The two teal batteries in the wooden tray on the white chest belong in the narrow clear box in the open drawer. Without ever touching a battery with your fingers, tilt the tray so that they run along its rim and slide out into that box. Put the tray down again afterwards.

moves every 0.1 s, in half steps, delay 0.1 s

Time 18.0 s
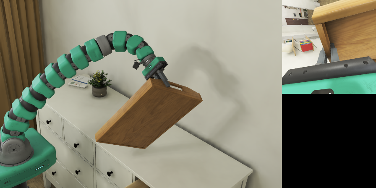C528 R536660573552554434447581524011e444639609

R441542569521516506500
R432536580524518502500
R432528580516518492500
R427524578513520489500
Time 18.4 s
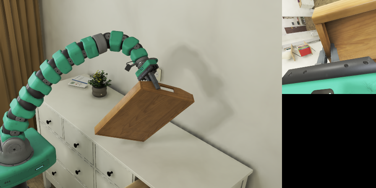C528 R525670587547557432454581536011e438638617

R422522580518520496500
R426526585517518494500
R429528582513518489500
R424526581516520490500
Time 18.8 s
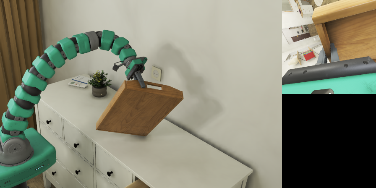C528 R509676603542556429468583546011e426636627

R424532581518520492500e466494535
R424534575518520490500e466494531
R422542569518522492500
R422546556521522493500
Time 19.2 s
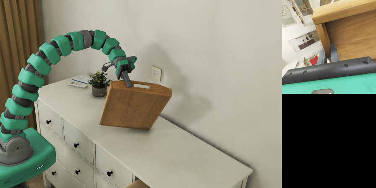C528 R493684617536558427484581556011e418637637

R419554549521522493500
R418560539523524494500
R418564532524524496500
R417570529526524495500
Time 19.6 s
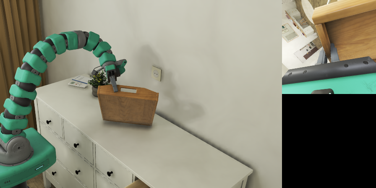C528 R476697625529564428502574567011e410637641

R417572529526524495500
R419574530527524497500e482496483
R424576530527522497500
R429586533528520495500
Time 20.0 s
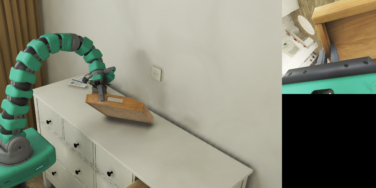C528 R459713628522573435521562576011e403637640

R435588533528518495500
R441590533527518493500
R448590533525516492500
R452594533525514492500e487528511
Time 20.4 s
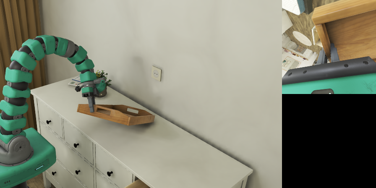C528 R446733633519583448536543583011e397639639

R457596534525514492500
R461594535522512490500
R465594533521512488500
R470592536520512489500
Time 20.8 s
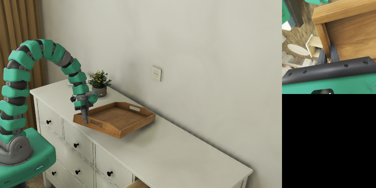C528 R438755639523590462547524585011e393646642

R474588536518510490500
R479582537516510490500
R484570533514508493500
R488554527511506496500
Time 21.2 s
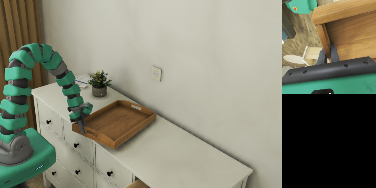C528 R433775646530592474554506584010e387659652

R492536520506504498500
R496518512502504499500
R498508507501502502500
R499500503
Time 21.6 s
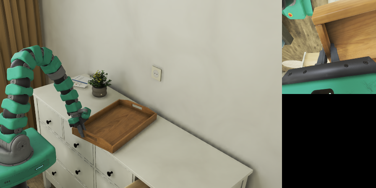C528 R432782650533592478557499582011e385667658

hold
hold
R500500500499500503540
R499500498499500503540
R499500498499500503539
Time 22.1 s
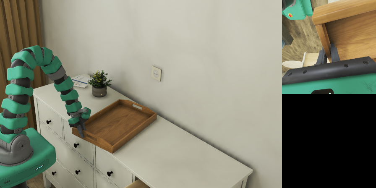C528 R432782650532592478557500582028e385668658

hold
R498494501
R495486504
R490470508
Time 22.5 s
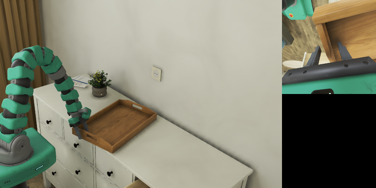C528 R431782650531592478557500582052e385667658

R485446512e480456477
R480424515e472440467
R476412517e464434464
R477406519e462436462
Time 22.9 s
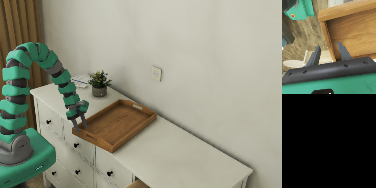C528 R428770652532592479556500583052e381659653

R479402518e465436459
R480406515e470442462
R483410512e473448465
R488424508e479458471
